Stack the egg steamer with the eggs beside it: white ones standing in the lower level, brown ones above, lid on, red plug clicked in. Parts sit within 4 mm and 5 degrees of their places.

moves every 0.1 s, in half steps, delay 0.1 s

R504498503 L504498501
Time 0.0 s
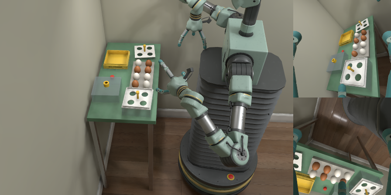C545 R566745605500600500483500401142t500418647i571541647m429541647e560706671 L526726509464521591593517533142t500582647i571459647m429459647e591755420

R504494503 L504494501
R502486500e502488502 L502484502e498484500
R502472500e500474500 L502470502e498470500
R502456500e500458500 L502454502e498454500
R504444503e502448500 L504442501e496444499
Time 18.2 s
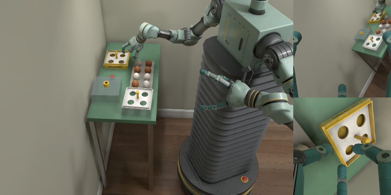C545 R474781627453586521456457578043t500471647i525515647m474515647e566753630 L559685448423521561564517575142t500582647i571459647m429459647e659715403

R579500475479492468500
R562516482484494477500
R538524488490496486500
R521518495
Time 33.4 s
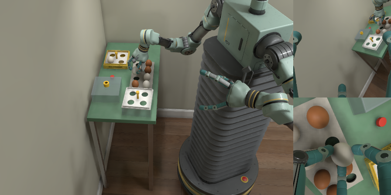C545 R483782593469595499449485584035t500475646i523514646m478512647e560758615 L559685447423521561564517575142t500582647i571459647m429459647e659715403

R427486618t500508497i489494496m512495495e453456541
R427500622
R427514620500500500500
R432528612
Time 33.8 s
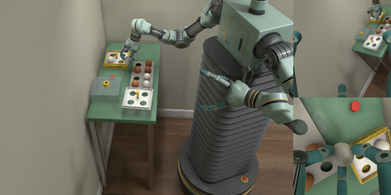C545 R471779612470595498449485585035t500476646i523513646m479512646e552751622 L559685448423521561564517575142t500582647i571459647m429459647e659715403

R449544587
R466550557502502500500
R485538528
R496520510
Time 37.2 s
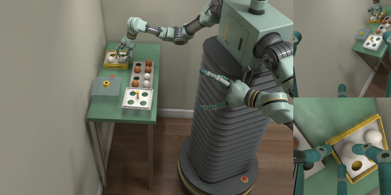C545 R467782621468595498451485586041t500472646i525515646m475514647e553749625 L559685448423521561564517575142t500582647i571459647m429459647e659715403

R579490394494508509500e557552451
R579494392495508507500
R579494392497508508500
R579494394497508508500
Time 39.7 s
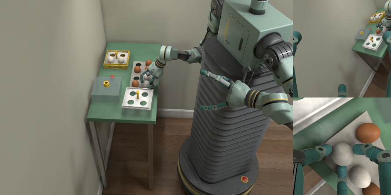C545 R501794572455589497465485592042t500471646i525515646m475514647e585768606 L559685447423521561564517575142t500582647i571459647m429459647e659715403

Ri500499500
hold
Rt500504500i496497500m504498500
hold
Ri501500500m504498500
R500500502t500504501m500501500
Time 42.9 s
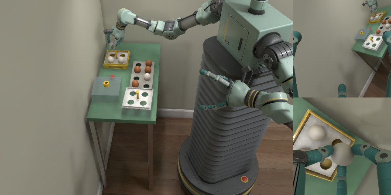C545 R445777645461591513503487599035t500475646i523513646m478512646e537737625 L559685448423521561564517575142t500582647i571459647m429459647e659715403

R497568508502506500500
hold
hold
R504502499
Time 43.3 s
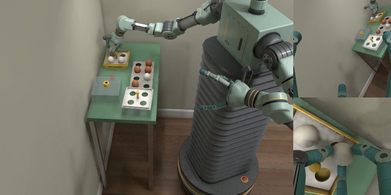C545 R444788647461591515507486599035t500475646i523513646m479512646e536737624 L559685448423521561564517575142t500582647i571459647m429459647e660715403

hold
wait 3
R502496498
hold
hold
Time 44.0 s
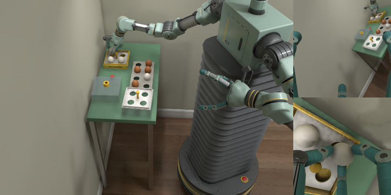C545 R444788647461591515506486599035t500475646i523513646m479512646e536737623 L559685448423521561564517575142t500582647i571459647m429459647e659715403

R502496498
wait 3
R502502500502500500500
R504510499
R504516499504500501500
R504518501
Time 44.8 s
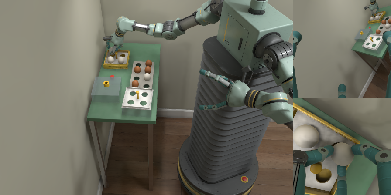C545 R444789646461591516506485599035t500475646i523513646m479512646e536737623 L559685448423521561564517575142t500582647i571459647m429459647e659715403

R502518500
R502516500
Ri489493496m511496496
hold
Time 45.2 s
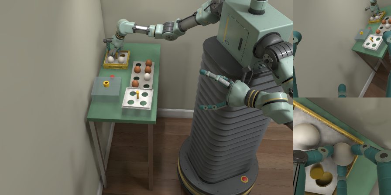C545 R444793646461591517507484599035t500475646i523513646m479512646e536738622 L559685448423521561564517575142t500582647i571459647m429459647e659715403

hold
Rt500506498i492495497m508497497
Rt500502499i497498499m503499499
Rt500499500i500501500m499500500
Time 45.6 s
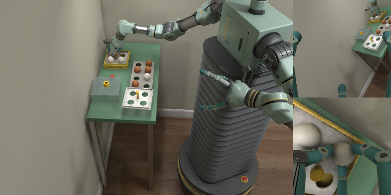C545 R444793646461591517507484598035t500475646i524513647m479512646e536738622 L559685448423521561564517575142t500582647i571459647m429459647e659715403

Rt500498500i501501500m498501500
Rt500497500i502501500m498501500
Rt500498500
Rt500499500
Rm498501500
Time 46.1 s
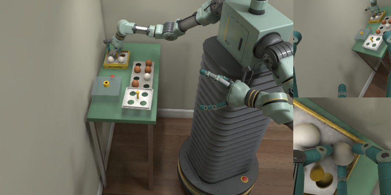C545 R444793646461591517507484598041t500472646i526514647m476514647e536738622 L559685448423521561564517575142t500582647i571459647m429459647e659715403

R502492500t500499501
R504470499e505496509
R511444494502498502500t500499500i499500500
R530422477502492500500
R552416454504486501500
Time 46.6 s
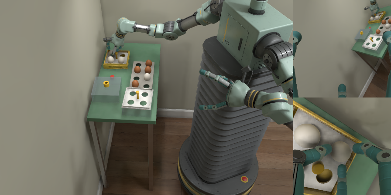C545 R445788646460590518506483598043t500471647i526514647m475514647e537738624 L559685448423521561564517575142t500582647i571459647m429459647e659715403

R575432429506484499500
R592454412506482499500
R599476403507482497500
R602488402507482497500
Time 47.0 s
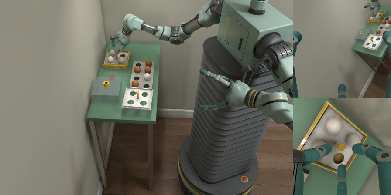C545 R457777634459590517497480598043t500471646i525514647m475514647e546746624 L559685448423521561564517575142t500582647i571459647m429459647e659715403

R602496400507482497500e569556463
R602498400506482499500
R602498400506482499500
R602498400504482499500
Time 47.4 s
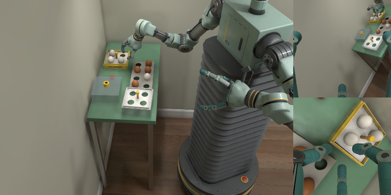C545 R474776617457589516486476596043t500471646i525514647m475514647e559756618 L559685448423521561564517575142t500582647i571459647m429459647e659715403

R602498400505482497500
R602502400507482497500e563540438
R600510401507482497500
R594524408506482499500
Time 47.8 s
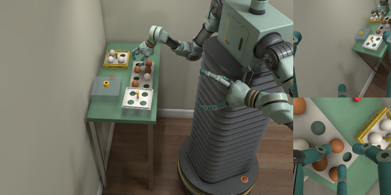C545 R491776599456589515476473593043t500471646i525514647m475514647e570764608 L559685447423521561564517575142t500582647i571459647m429459647e659715403

R572538431504486499500
R550548456502490498500e552506519
R524538478e528500525
Re513498518
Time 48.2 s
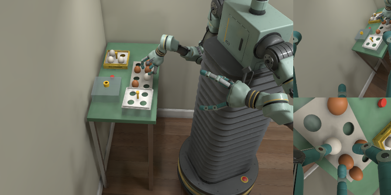C545 R503782588456589514468470590043t500471646i525514647m475514647e582768604 L559685447423521561564517575142t500582647i571459647m429459647e659715403

hold
R502500502
hold
hold
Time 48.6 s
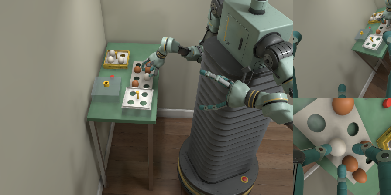C545 R504784587456589514468470590043t500471646i525514647m475514647e584767606 L559685447423521561564517575142t500582647i571459647m429459647e659715403

hold
hold
R499498504
hold
R499498504
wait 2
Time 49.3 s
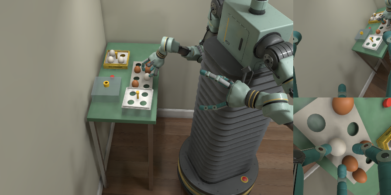C545 R503784587456589513468471590043t500471646i525514647m475514647e584767607 L559685447423521561564517575142t500582647i571459647m429459647e659715403

R499514504
R497528504
R495542503
R495544503
R497540504
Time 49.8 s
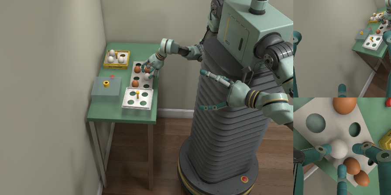C545 R503788587456589513468471590043t500471646i525514647m475514647e584767609 L559685447423521561564517575142t500582647i571459647m429459647e659715403

R499530504
R499516504
hold
hold
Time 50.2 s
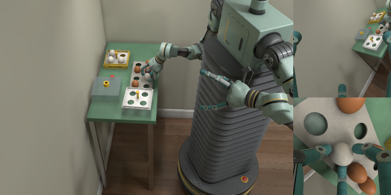C545 R502794588456589514468470590043t500471646i525514647m475514647e586766612 L559685447423521561564517575142t500582647i571459647m429459647e659715403

hold
Rt500504500i496498500m504498500
Ri495497500
Rt500504500i495497499m504498500
Rt500499500i499500499m502499500
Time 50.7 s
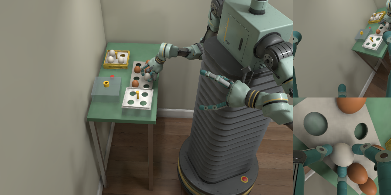C545 R502794588456589513468471590039t500472647i524514647m477513647e586766612 L559685447423521561564517575142t500582647i571459647m429459647e659715403

Rt500504498i494497497m504498498
Rt500507497i490494496m509495496
R502496502t500507498m508496497
R502476502m507496497e489502494
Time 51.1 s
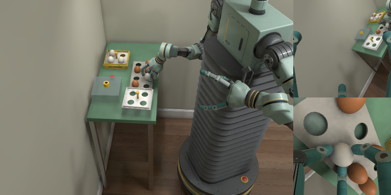C545 R502794588456589513468471590037t500473646i523513647m478513646e586766612 L559685447423521561564517575142t500582647i571459647m429459647e659715403

R499450504e481504481
R491420515e464506463
R479404529498500498500i492496497e447504453
R460416556e433494475
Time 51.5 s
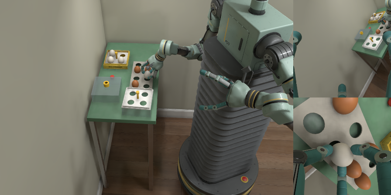C545 R502788588456589513468471590036t500473646i522512646m478512646e583767610 L559685447423521561564517575142t500582647i571459647m429459647e659715403

R444438580500502498500t500507497i490495496m509495496e431482511
R433468598t500508497i489494496m510494496e439470551
R428488605500504498500t500509497m511494496e448462570
R427500609
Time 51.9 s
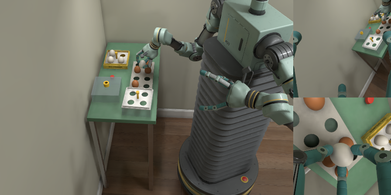C545 R493776600457590513468471590035t500474646i522512646m478512646e573764610 L559685447423521561564517575142t500582647i571459647m429459647e659715403

R427504609
R427506607500502500500m511494495
R428506605498502498500
R428508605
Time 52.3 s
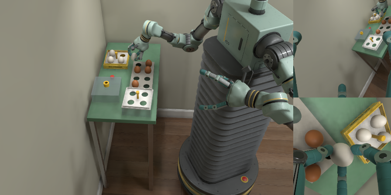C545 R480777618459590514469472591035t500474646i522512647m478512646e566757622 L559685448423521561564517575142t500582647i571459647m429459647e659715403

R428510605
R430522602500502500500
R435534595
R454544571
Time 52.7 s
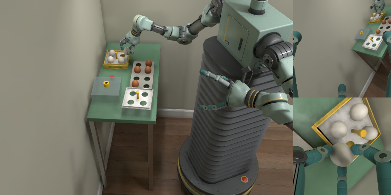C545 R468780636460591513469473591035t500474646i522512647m479512646e558749630 L559685448423521561564517575142t500582647i571459647m429459647e659715403

R472548546
R488536520
R497518508
Rt500507498i490495496m508494496
